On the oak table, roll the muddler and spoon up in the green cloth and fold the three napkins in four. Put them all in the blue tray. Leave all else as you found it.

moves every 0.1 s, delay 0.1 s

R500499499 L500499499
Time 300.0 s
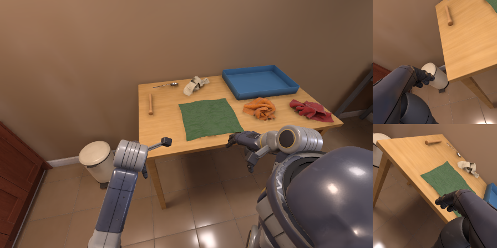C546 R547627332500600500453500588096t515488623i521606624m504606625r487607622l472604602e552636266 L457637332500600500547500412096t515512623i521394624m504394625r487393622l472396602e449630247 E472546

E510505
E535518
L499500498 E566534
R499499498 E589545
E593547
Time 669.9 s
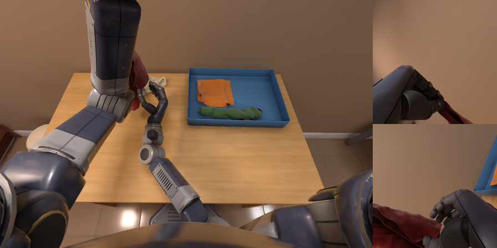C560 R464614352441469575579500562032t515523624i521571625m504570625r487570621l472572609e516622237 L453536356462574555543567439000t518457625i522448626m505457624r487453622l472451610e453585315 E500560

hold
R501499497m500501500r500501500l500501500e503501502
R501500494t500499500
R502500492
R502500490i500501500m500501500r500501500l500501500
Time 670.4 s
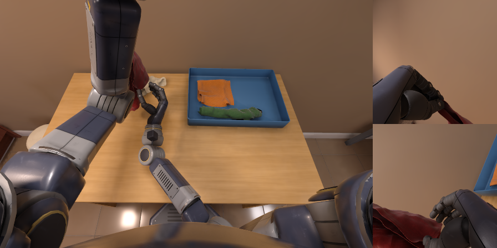C560 R464614351441469575579500562032t515523624i521571625m504571625r487571621l472573609e518623236 L453536356462575555543567439000t518457625i522448626m505457624r487453622l472451610e453585315 E500560

R502500489
R502500489t500499500i500501500
R502500490
R502500490i500501500m500501500r501501500l500501500
R502500492
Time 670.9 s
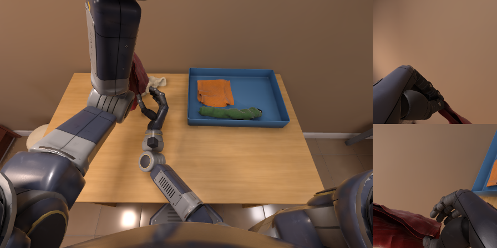C560 R465615346441469575579500562034t515522624i521572625m504572625r487572621l472574609e520624233 L453536356462574555543567439000t518457625i522448626m505457624r487453622l472451610e453585315 E500560

R501500495
hold
hold
hold
hold
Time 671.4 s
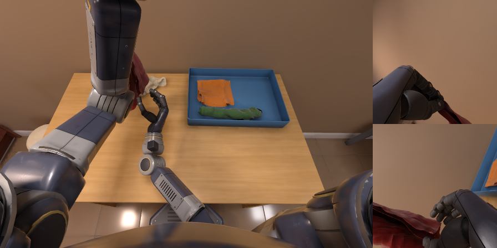C560 R465615344441469575579500562035t515522624i521572625m504573625r488573621l472575609e522624232 L453536356462574555543567439000t518457625i522448626m505457624r487453622l472451610e453585315 E500560

hold
hold
hold
hold
hold
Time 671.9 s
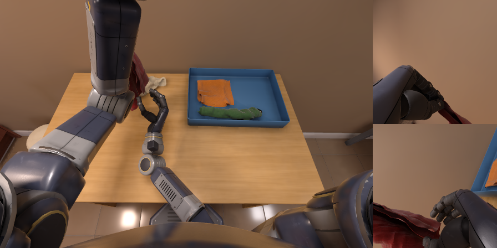C560 R465615344441469575579500562035t515522624i521572625m504573625r488573621l472575609e522624232 L453536356462574555543567439000t518457625i522448626m505457624r487453622l472451610e453585315 E500560

hold
hold
hold
hold
hold
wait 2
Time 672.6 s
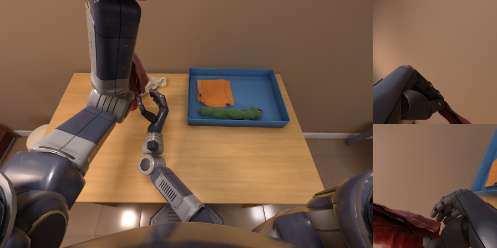C560 R465615344441469575579500562035t515522624i521572625m504573625r488573621l472575609e522624232 L453536356462574555543567439000t518457625i522448626m505457624r487453622l472451610e453585315 E500560

hold
hold
R501500501
R500499503500501500500
R499499505
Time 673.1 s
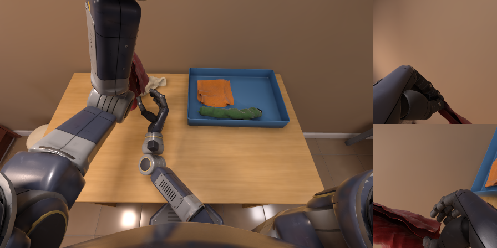C560 R465615344441469575579500562035t515522624i521572625m504573625r488573621l472575609e521624232 L453536356462574555543567439000t518457625i522448626m505457624r487453622l472451610e453585315 E500560

R499499507
R499499508500501500500
R499499507
R499499506500501500500
R498499507
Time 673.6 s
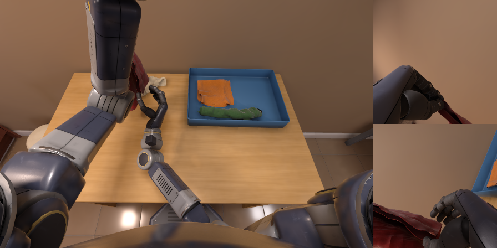C560 R464615349443469576580500560035t515522624i521572625m504573625r488573621l472575609e518623235 L453536356462574555543567439000t518457625i522448626m505457624r487453622l472451610e453585315 E500560

R498499507500501501500
R498499506
R499499504
R499499503
hold
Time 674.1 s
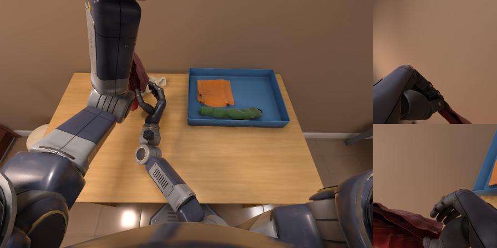C560 R463615352444469577581500559035t515522624i521572625m504573625r488573621l472575609e514621238 L453536356462575555543567439000t518457625i522448626m505457624r487453622l472451610e453585315 E500560

hold
hold
R501500498t501501500r500496500l500496500
R501500497t501507499i500497500m500498500r500494500l500494500
R501500497t500504500m500497500r500498500l500497500
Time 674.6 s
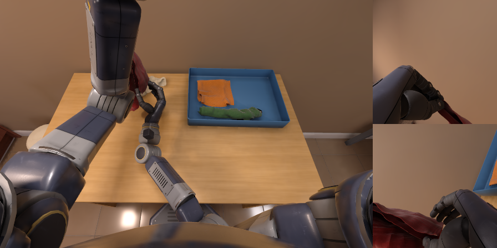C560 R463615353444469577581500559035t515522624i521572625m504573625r488572621l472574609e514621238 L453536356462574555543567439000t518457625i522448626m505457624r487453622l472451610e453585315 E500560

R500500496501501500500t500505499m500498499r500497500l500497500
R500500496t501512497i500493499m500496499r500497500l500497500
R500499496500500500500t500503500i500495500m500495500r500496500l500495500
R500499496i500496500m500496501r500496500
R500499496t499498502i500497501m500496501r500496500l500495500
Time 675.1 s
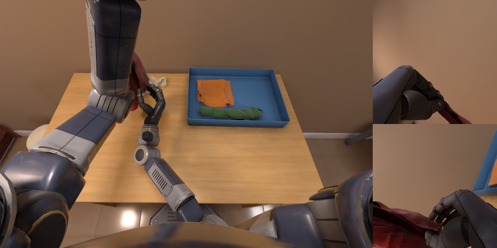C560 R462615352444469577581500559018t516533623i521565625m504568625r488566621l472568609e514621237 L453536356462574555543567439000t518457625i522448626m505457624r487453622l472451610e453585315 E500560

R500499496t500501501i500496500m500495500r500496500
Rt500503500i500496500m500495500
Rt501510497i500494498m500496499r500495500l500496500
Rt502520493i499489496m500495498r500495500l500495500
Rt502520492i499489496m501495497r500495500
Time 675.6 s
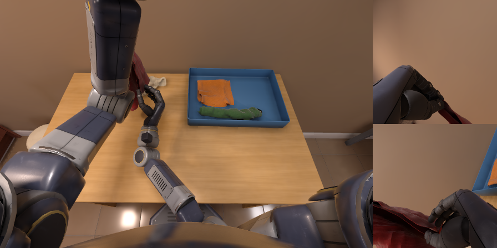C560 R462615351444469577581500559011t515534624i521560625m504561625r488560621l472562609e514621237 L453536356462574555543567439000t518457625i522448626m505457624r487453622l472451610e453585315 E500560

Rt501511496i500494498m500497499
Rm500498500
Rt502514494i500490497m500497500l500499500
Rt502516493i499489496m500496499r500499500
Rt502516493i499488496m500495498r499498500l500498500
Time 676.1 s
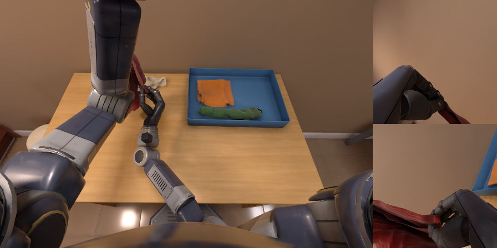C560 R462615351444469577581500559000t516545621i521556624m504557624r488556621l473558609e514621237 L453536356462574555543567439000t518457625i522448626m505457624r487453622l472451610e453585315 E500560

Rt502516493i499487495l500498500
Rm501495498r500498500l500498500
Rt502516492i498486495r500498500l500498500
Rt502516492m501494498
hold
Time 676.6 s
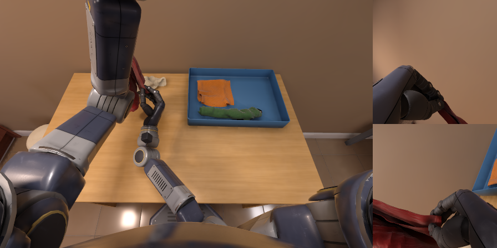C560 R462615351444469577581500559000t516546621i522557625m504556624r487553621l473555609e514621237 L453536356462575555543567439000t518457625i522448626m505457624r487453622l472451610e453585315 E500560

R501500498t503517492i499485494r500499500l500499500
hold
Rm500494498
Rt503518492
Rm500494497l500499500
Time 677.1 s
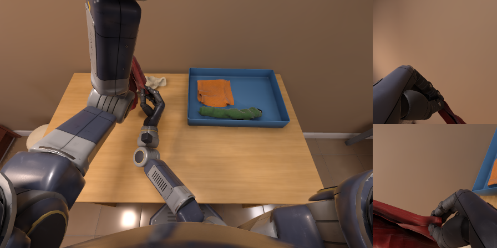C560 R462615350444469577581500559000t515546621i521556625m505555624r487552621l473554609e514621237 L453536356462575555543567439000t518457625i522448626m505457624r487453622l472451610e453585315 E500560

Rr500499500
Rt503518491i499484494m500493497
hold
hold
hold
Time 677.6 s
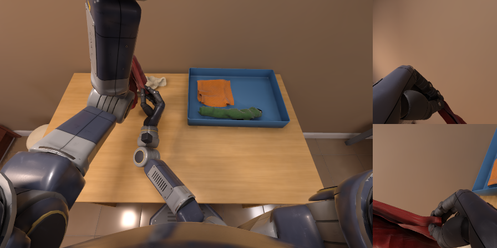C560 R462615350444469577581500559000t515546621i521557626m504555625r487551621l473553609e514621237 L453536356462575555543567439000t518457625i522448626m505457624r487453622l472451610e453585315 E500560

Rt503519491r500499500l500499500
R501499499
hold
Ri499483493
hold
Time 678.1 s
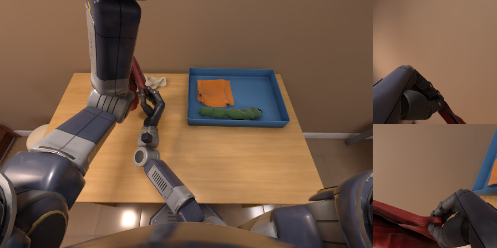C560 R462615350444469577581500559000t515546622i521557626m504555625r487550621l473552609e514621237 L453536356462574555543567439000t518457625i522448626m505457624r487453622l472451610e453585315 E500560

hold
Rm501492496
hold
R503499499500498500500 L501500498e505503498
R506499499500496500500 Le508505497
R509499498499494499500 L502501498500501500500
R512498499499492499500e524513497 L502502498500502499500e506507497
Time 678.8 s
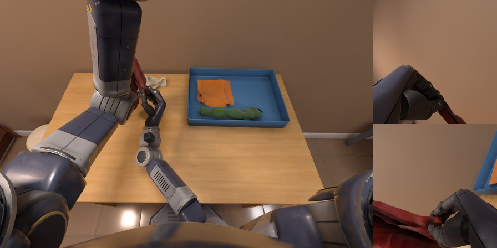C560 R463615350442469575579500561000t515546622i521556626m504556625r487550621l473552609e516622236 L453536356462575555543567439000t518457625i522448626m505457624r487453622l472451610e455586314 E500560

R515496499499490499500 L501502498500503499500e508508496
R516496499498488498500 L501502498500503499500e507508496
R518495499498487498500 L500503497501503499500e507508495
R519495498498487497500 L500504497501504499500e507509494
R519495498498487497500 L500504497500505498500e506507495
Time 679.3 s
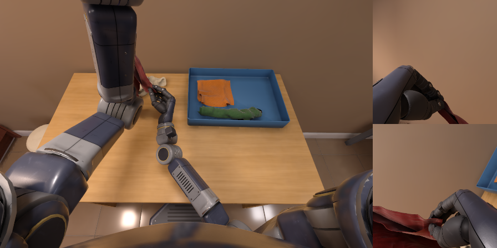C560 R470613350427473563565500576000t515546621i521556625m504555625r487550621l473552609e533629235 L453538356466575557541566437000t518457625i522448626m505457624r487453622l472451610e458590312 E500560

R519494499498487497500m500493497 L500504497500505498500e506506495
R519495499498489496500 L500504497500504498500e506507495
R518493499499490496500 L500504497500504498500e506506496
R516492499499491496500e554498528 L500504497500505499500e506505496
R516494499498492496500e536496515 L500503498500505498500e505504496
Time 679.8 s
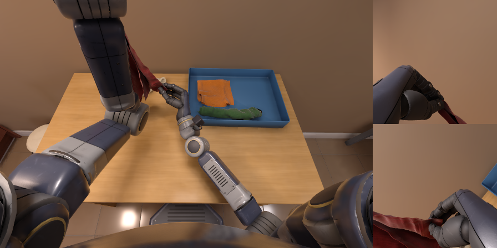C560 R480610349413481545546499589000t514546621i521555625m504555625r487550621l473552609e557632242 L453540355475576560537565433000t518457625i522448626m505456624r487453622l472451610e462593309 E500560

R515496499497493496500e519496502 L500503497499505498500
R510495497498495496500e509498499 L499502496500504499500e504503497
R503496497500497498500e503500499
hold
hold
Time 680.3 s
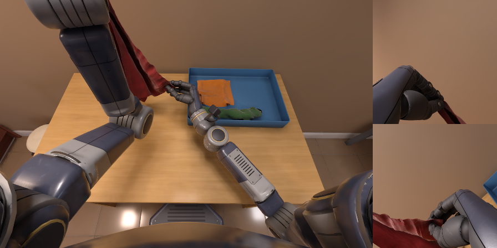C560 R485608349407488535535499594000t514546621i521555625m504554625r487550621l473552609e569630246 L453542354481577561533564431000t518456625i522448626m505456624r487453622l472451610e464595308 E500560

hold
hold
R500499498
hold
R499499498
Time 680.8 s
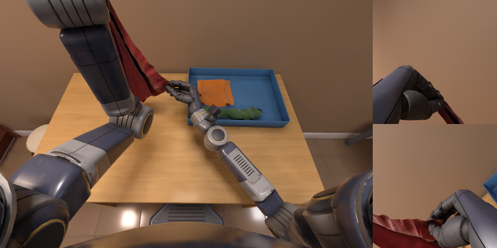C560 R485608349407488535535499594000t514546621i521555625m504554625r487550621l473552609e569630245 L453542354481577561533564431000t518456625i522448626m505456624r487453622l472451610e464595308 E500560

hold
R500500498
hold
hold
hold
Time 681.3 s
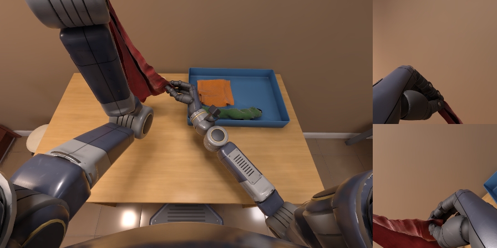C560 R485608349407488535535499594000t514546621i521555625m504554625r487550621l473552609e569630246 L453542354481577561533564431000t518456625i522448626m505456624r487453622l472451610e464595308 E500560

hold
hold
hold
hold
hold
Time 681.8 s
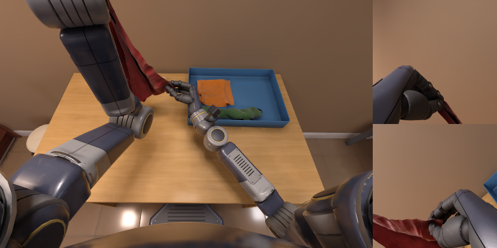C560 R485608349407488535535499594000t514546621i521555625m504554625r487550621l473552609e569630246 L453542354481577561533564431000t518456625i522448626m505456624r487453622l472451610e464595308 E500560

hold
hold
hold
hold
hold
